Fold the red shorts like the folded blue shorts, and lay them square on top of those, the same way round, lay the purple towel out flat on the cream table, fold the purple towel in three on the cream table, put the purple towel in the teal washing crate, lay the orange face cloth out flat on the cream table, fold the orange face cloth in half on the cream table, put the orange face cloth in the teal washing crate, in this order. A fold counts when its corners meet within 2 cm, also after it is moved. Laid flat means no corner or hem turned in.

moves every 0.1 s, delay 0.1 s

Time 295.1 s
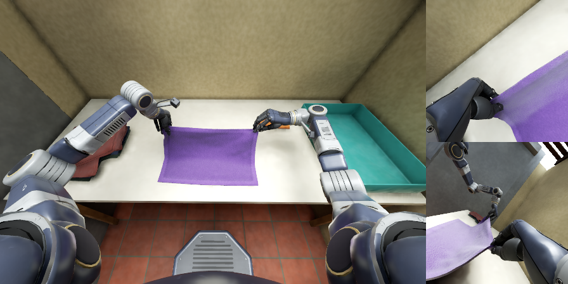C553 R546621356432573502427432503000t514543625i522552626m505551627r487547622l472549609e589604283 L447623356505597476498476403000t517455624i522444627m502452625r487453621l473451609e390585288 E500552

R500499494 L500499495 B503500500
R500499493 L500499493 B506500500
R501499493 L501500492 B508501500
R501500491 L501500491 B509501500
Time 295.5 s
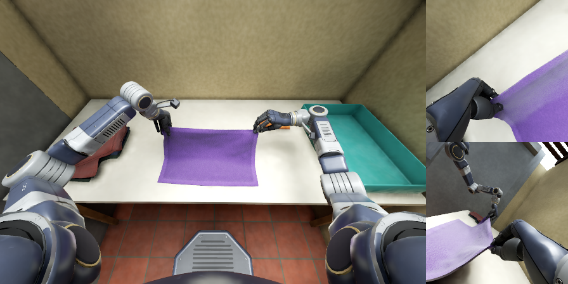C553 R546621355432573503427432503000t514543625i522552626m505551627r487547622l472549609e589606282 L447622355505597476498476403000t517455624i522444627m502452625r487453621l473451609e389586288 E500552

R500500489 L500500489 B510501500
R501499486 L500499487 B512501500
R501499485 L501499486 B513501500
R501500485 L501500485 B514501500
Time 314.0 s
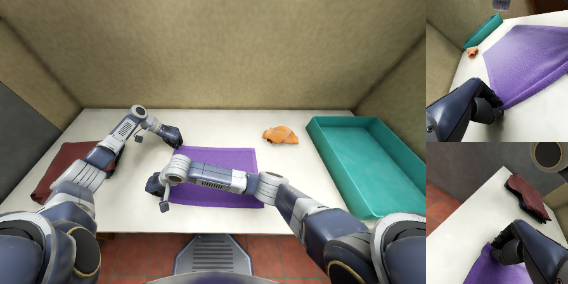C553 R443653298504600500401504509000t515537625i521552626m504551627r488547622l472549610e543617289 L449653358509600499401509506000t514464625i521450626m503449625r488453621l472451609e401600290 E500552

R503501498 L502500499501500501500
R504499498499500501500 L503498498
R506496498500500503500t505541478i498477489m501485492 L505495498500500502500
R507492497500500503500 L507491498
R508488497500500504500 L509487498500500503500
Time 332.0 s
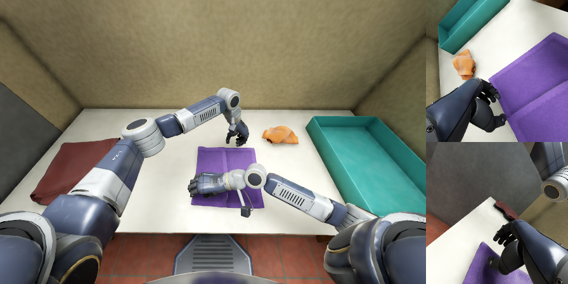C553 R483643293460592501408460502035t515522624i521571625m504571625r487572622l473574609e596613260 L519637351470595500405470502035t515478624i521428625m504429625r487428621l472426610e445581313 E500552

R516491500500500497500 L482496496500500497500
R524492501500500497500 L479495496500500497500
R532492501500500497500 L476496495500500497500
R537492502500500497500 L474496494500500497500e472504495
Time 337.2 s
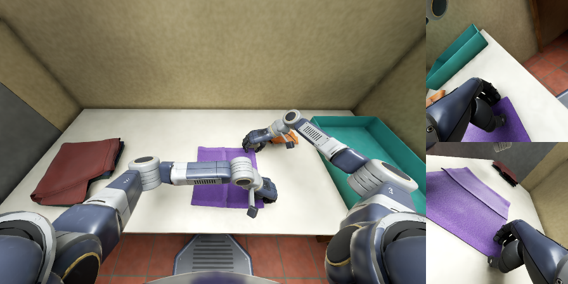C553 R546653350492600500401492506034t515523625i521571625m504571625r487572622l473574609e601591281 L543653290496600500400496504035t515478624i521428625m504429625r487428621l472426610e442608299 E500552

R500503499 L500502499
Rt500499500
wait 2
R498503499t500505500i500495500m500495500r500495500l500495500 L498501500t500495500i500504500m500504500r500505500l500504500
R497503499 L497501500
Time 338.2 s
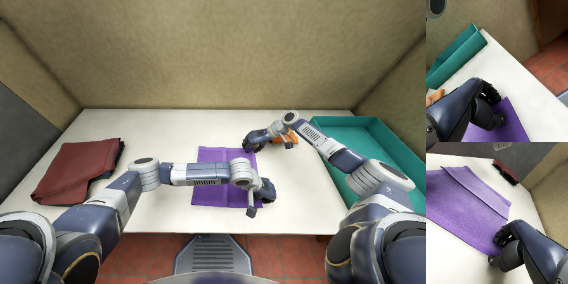C553 R545653351492600500400492506025t515525625i521565626m504565625r487565622l472567609e600591282 L542653290496600500400496504025t515474624i521434625m504434625r487435621l472432610e441609299 E500552

R496503498t500507500i500494500m500495500r500494500l500495500 L497501499t500495500i500504500m500504500r500505500l500506500
R496503498t500508499i500494500m500495500r500495500l500495500 L496502500i500504500m500505500r500505500l500506500
R496503499500500500500t500508499i500493500m500495500r500494500l500495500 L496502500t501495500i500504500m500505500r500505500l501506500
R496503499t500507499i500493499m500495500r500494500l500495500e499499502 L496501499t500495500i500504500m500505500r500505500l501506500
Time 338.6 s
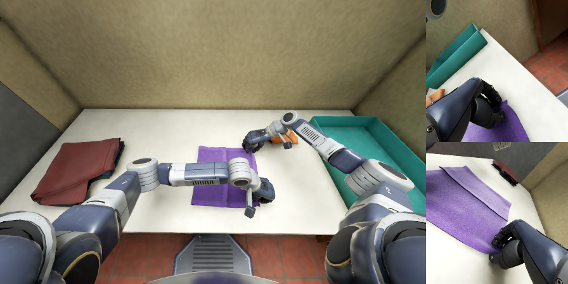C553 R544653351492600500400492506012t515532625i521558626m504559625r487558622l472560609e600592282 L541653290496600500400496504017t515470624i521438625m504438625r487441621l472439610e440609298 E500552

R497503499t500505500i500493499m500495500r500494500l500495500e500498502 L496502499t500495500i500504500m500505500r500505500l500506500
R498503499t500506500i500493499m500495500r500494500l500495500 L497502499t500495500i500505500m500505500r500505500l500506499e496498501
R498503499t500507499m500495500r500494500l500495500 Lt500495500i500505500m500506500r500505500l500506499
Rt500503499i500493498m500494500r500495500l500495500 Lt500494500i500505500m500506499r500505500l500505500
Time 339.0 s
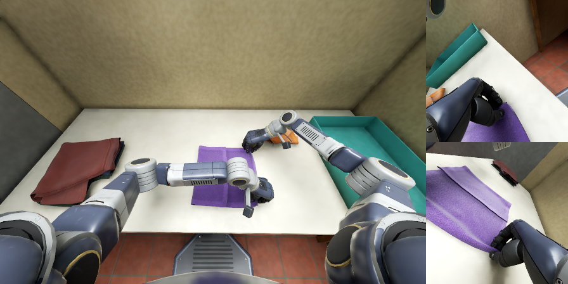C553 R543653351492600500400492506005t515533626i522553626m504554626r487551622l472554609e600590283 L540653290496600500400496504008t515466625i521443625m504443626r487447622l472447609e439608299 E500552

Rt500508498i499496499m500498499l500495500 Lt500498500i500506500m500507499r500505500
Rt502523493i498489496m501495497 Li500506499m500507498r500504500
Rt504537484i497482492m501492495 Lt500499499i500507499m500508499
Rt506545477i497477489m501489494 Lt501489497m500504498
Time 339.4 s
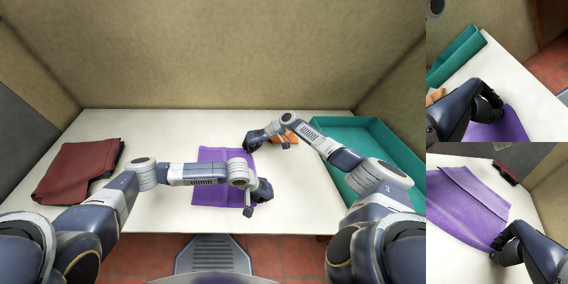C553 R543653351492600501400492506003t515534626i521551626m504552625r487547622l472549609e600591283 L540653290496600500400496504003t515466625i521449626m504447627r487452622l472451610e439608299 E500552

Lt503474491i499512495m501507496
Lt505460481i498519491m501511493
Lt505456477i497521489m501513492
Lm501512493
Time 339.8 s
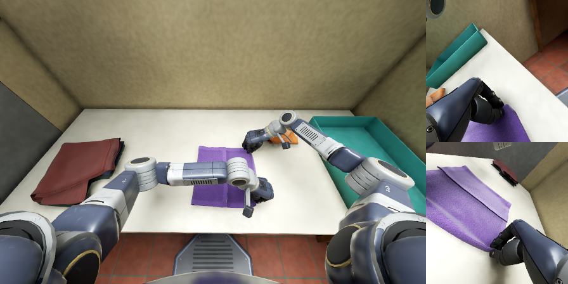C553 R543653351492600500400492506001t515535625i522551626m504552625r487547622l472549609e600590283 L540653290496600500400496504000t515465625i521450625m504449626r487453622l472451610e439608299 E500552

hold
Rt505544476i496476488m501488494
hold
L498502498t505460478
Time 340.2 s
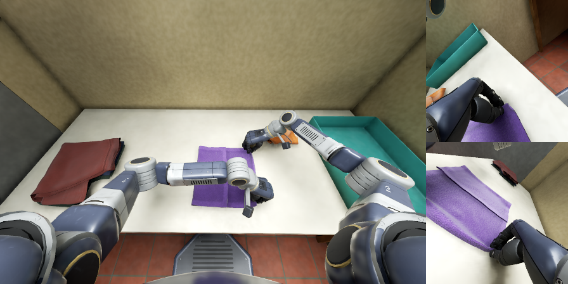C553 R543653351492600500400492506001t515535625i522551626m505552625r487547622l472549609e600590283 L540653291496600500400496504000t516462625i522448626m508449625r487453622l472451610e439608299 E500552

R498501498t505544477 L497501498500501499500m497511494
R497499498500500499500 L496499498
R495496498500500498500 L495496499500500498500
R494492499500499498500 L494493499500499497500m500513493
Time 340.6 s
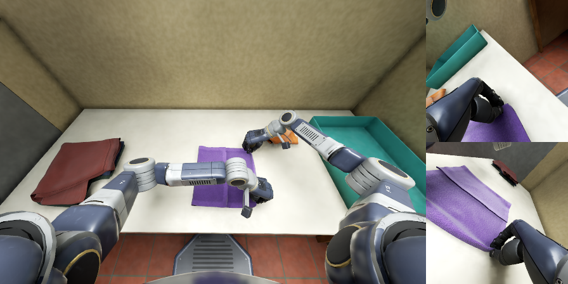C553 R542652350493600500400493506001t516536625i522552626m507552625r487547622l472549609e600590282 L539652290498600500400498505000t513452621i522451625m504450625r487453622l472451610e437609298 E500552

R492489499500499498500 L492489498500500497500t507472483m501511494
R491487499500500497500 L491487499500500496500
R489485499500500496500 L490486499500499495500
R488484499500499496500m498489494 L488485499500499495500
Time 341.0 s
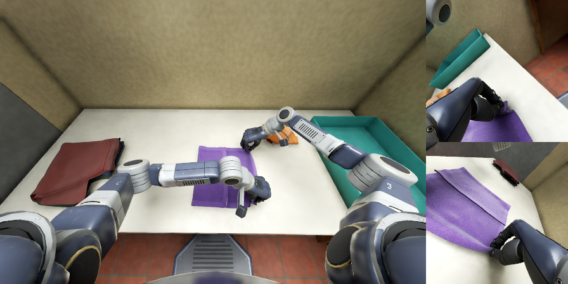C553 R539648350497600500400497505001t516536625i522552626m507552625r487547622l472549609e600586285 L536648290503600500400503504000t514452621i522451625m506450625r487453622l472451610e431610296 E500552

R487484499500499496500 L486485499500500495500
R486484499500499496500 L486485499499500495500
R485484499500499497500 L485485499499500494500
R484484499500500497500e494485512 L484485499500500494500
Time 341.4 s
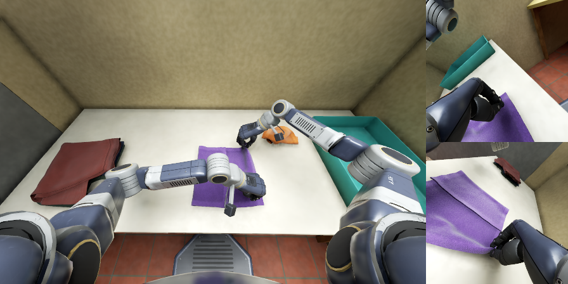C553 R534641350503600500400503504001t515536625i522552626m503552625r487547622l472549609e599581289 L531641290512599499401512503000t514452621i522451625m506450625r487453622l472451610e423611292 E500552

R484484499500500496500 L484485499500499495500t505474485i497517491m499510494r500496500l500496500
R484485499500499496500 L484485500500499495500t503482490i498512494m498507496
R483487499500499496500 L484487500500500495500t502490494i499507497m498504498e479499490
R482488499500499496500 L483489500500500495500t501499498i499502499m499501499e479499488
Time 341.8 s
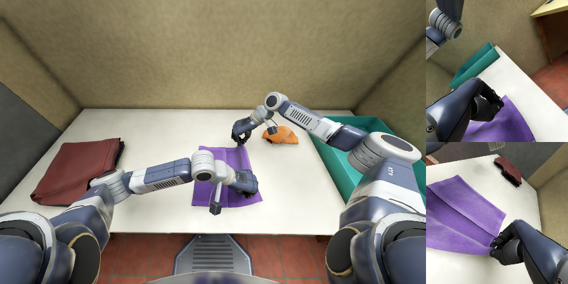C553 R526633350509600500400509503001t515536625i522552626m503552625r487547622l472549609e596575294 L524633290521598500402521502000t514450620i525454624m503450625r487449622l472447609e414612287 E500552

R483491499500500496500 L483491499500500495500t500508502i498496502m500500501e479501484
R483493499501500496500 L483493499500500494500t500507502e480502481
R482496499501499496500 L482496500500499495500i500498501
R481499499500499495500 L482499500500499495500t500505501m500499500
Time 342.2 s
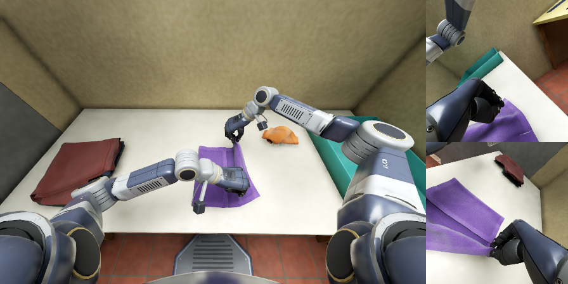C553 R519631351515599500401515502001t515536625i522551626m503552625r487547622l472549609e591571299 L517630291529596500404529502000t513453620i523451625m503450626r487449622l472447610e404613279 E500552

R481502500500500494500 L481502500499500495500i501498501
R480504500500500494500 L480505500499501495500
R479505499500500494500e477493513 L480505500500500494500
R480506499500500494500e477492512 L481506500500500494500t499505501
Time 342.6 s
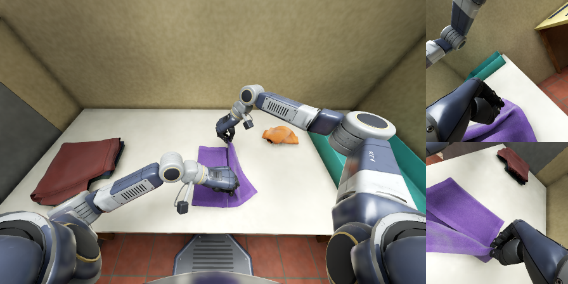C553 R510632351525597499403525502001t515536626i522551626m503551625r487547622l472549609e581568305 L508632291538593499407538501000t513454620i523452625m503450625r487449622l472447610e396614266 E500552

R481506499501500494500 L482507500500500495500i501497501
R482507499501500494500 L483508500500500495500
R483508500500500493500 L484509500500500495500
R484510500500500493500 L485510500500500495500t500496498i499503499m500502499
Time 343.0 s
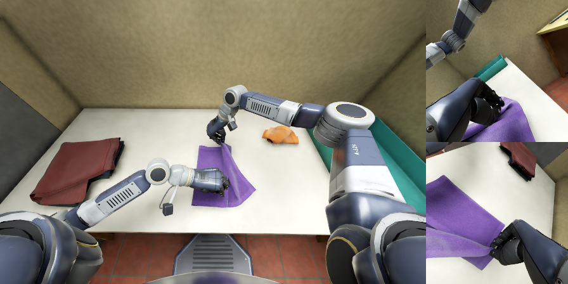C553 R503635351533594500406533502001t515536626i522551626m503551625r487547622l472549609e571566310 L501634292545589499411545501000t512458621i524449626m503449626r487449622l472447610e391613254 E500552

R485512499500500494500 L486512500500501495500t502481491i498511495m501506497
R487513499500500494500 L487514500500501495500t504470483i497518491m501510495
R489513499501500495500 L489514500500500496500t503475486i497514493m501509495
R490512499501500496500 L491513500500500496500t502486492i499507497m502507496
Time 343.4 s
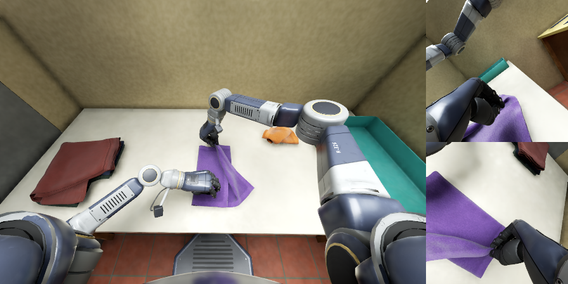C553 R497640352542591499409542501001t515536626i522551626m503551625r487547622l472549609e561568312 L496640292552585499415552501000t511450618i520455623m501448626r487449622l472447610e390615244 E500552

R492511499500500496500 L493511499500500497500t503495497i504503500m503507497
R494509499500500496500 L495509499500500498500t502503501i505498502m503505498
R496506500 L497507500500500498500t499510503i501494502m502503499
R498504500500500499500 L497505500
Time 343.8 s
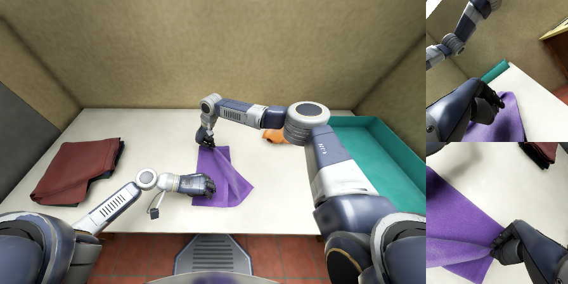C553 R494645352547588499412547502001t515536626i522551626m503551625r487547622l472549609e554569313 L493644293556583499417556501000t512452618i524454624m502447627r487449622l472447610e392616240 E500552

R499502499e495498500
L500501499500500500500t499504501i501495502
Lm500502499
hold
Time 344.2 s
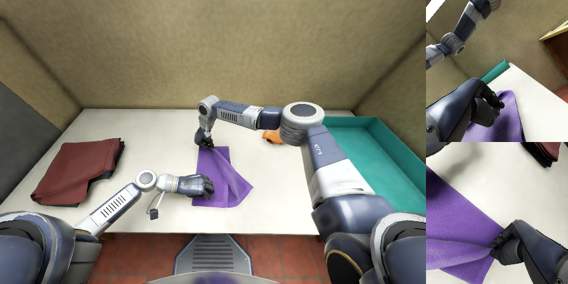C553 R493646352548588499412548502001t515536626i522551626m503551625r487547622l472549609e553569313 L492646293557582499418557501000t511456619i523453625m503449626r487449622l472447610e392616239 E500552

L501499499i500499500
Li499500500
R502499499 Lt500496499i499503499m501503498
L502499499t499501501i500499500m501502499
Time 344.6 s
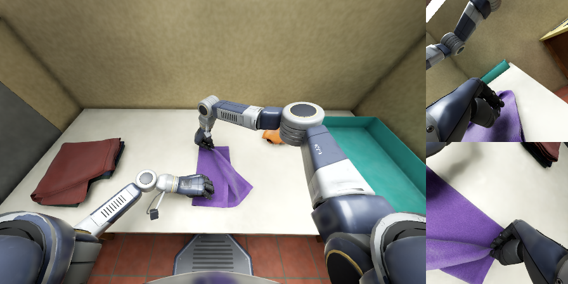C553 R493646352548588499412548502001t515536626i522551626m503551625r487547622l472549609e553569313 L492646293557582499418557501000t511458619i523452625m503449626r487449622l472447610e392616239 E500552

Li500499500
R501499499
Li500498501
Li500498501
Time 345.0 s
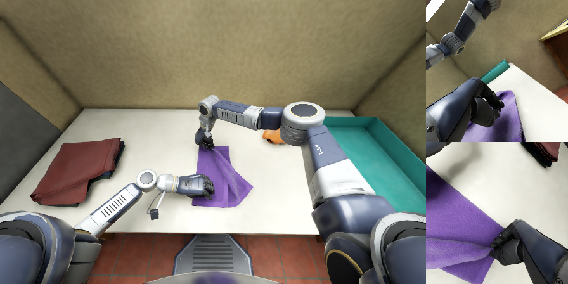C553 R493646352548588499412548502001t515536626i522551626m503551625r487547622l472549609e554569313 L492646293557582499418557501000t510458620i522453624m504449626r487449622l472447610e392616239 E500552

L502499499t500503500i500496501m500499499r500498500l500498500
L504497500500499501500t499512502i501488503m500490501r500491501l499493501
L507495501499497503500t499523502i500478502m500484501r500479501l498482501
L509494501498496504500t500523502i500477500m500482500r501483500l500481500
